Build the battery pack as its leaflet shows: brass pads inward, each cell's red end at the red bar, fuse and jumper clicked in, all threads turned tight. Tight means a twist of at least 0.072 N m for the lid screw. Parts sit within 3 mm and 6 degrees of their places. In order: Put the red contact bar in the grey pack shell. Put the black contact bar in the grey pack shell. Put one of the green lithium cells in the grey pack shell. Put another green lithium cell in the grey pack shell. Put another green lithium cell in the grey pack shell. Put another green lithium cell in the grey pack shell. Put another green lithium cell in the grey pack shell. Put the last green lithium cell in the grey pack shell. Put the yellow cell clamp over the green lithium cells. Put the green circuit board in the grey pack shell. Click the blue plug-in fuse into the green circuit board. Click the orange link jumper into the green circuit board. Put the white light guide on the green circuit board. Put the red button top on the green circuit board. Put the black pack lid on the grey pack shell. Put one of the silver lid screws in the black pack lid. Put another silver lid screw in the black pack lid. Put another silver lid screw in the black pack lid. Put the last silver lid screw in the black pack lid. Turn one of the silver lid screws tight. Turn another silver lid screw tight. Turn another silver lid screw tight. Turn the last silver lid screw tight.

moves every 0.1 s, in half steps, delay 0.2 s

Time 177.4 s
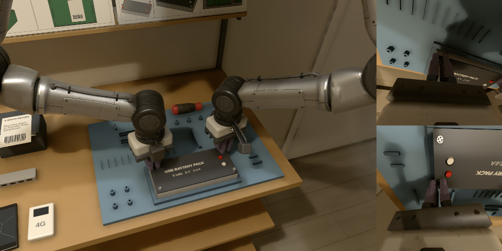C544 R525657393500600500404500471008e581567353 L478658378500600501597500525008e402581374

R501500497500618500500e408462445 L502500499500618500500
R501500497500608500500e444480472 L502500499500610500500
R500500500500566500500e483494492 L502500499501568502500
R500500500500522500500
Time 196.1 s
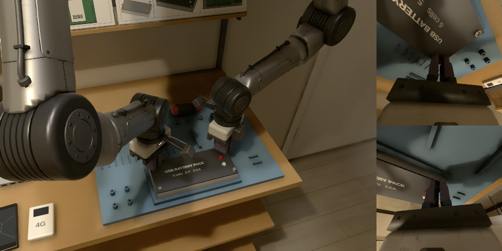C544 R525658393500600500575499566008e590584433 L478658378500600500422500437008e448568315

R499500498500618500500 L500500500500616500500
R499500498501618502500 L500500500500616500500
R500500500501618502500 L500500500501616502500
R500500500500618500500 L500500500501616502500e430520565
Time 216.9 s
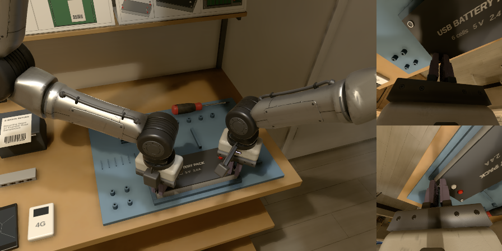C544 R531658374500600500418500557008e573552337 L484657360500600501581501442007e410584382

hold
hold
R500500500500498500510 L501502497500500500510
R500500500500498500505 L501502497500500500506
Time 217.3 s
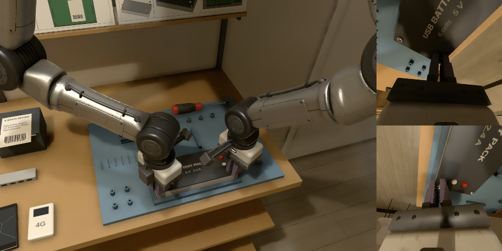C544 R531658374500600500431500572008e570551336 L484657359500600501567501426007e411585384

hold
hold
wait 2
R498498501500472500500 L501498502499472498500
R497498499500424500500e566528536 L501496502499426498500
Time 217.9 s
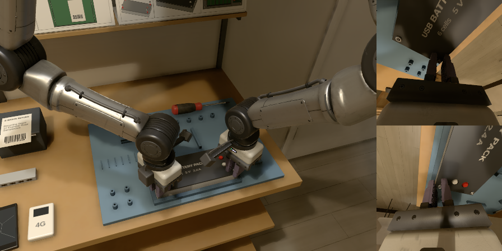C544 R531658374500600500430500572013e571551336 L484658359500600501568501426013e411585384

R500498500500392500500 L501498497500394500500
R503500501500384500500 L502500499500384500500
R500500500500384500500 L500500500500382500500
R499500498498384501500e567546581 L498500501500382500500
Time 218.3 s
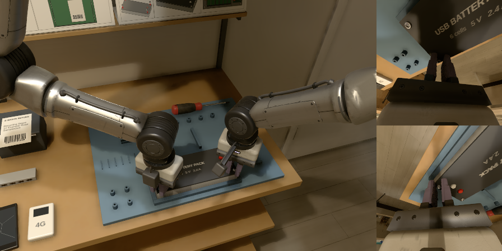C544 R531657374500600500400500509013e586558346 L484657359500600500599500488013e408583369

R500500500498382501500 L499500498500384500500
R501502502500382500500 L500500500500384500500
R500502500500384500500 L500500500500382500500e514484434
R500500500499384498500 L500500500500384500500
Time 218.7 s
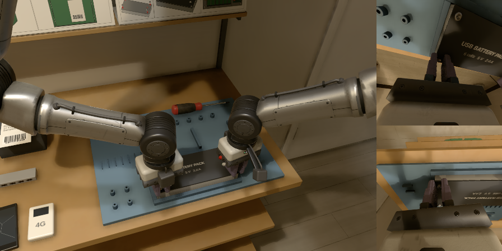C544 R531657374500600500431500427013e599567363 L484657359500600500571500570013e409580351

R501500502499384498500 L501500502500384500500
R500500500498384501500 L500500500501384502500
R499500498498384501500 L500500500501384502500
R500500500500384500500e498528585 L502500499502384499500
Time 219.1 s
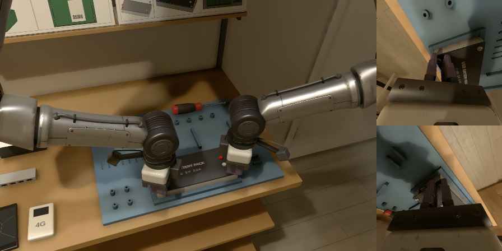C544 R531657374500600500502500400013e604574381 L484657359500600500501500600013e414576337

R500502500500384500500 L500500500502384499500e539476442
R498502501497384499500 L500500500500384500500
R500500500497384499500 L501500502500382500500
R500498500500384500500 L500498500500382500500
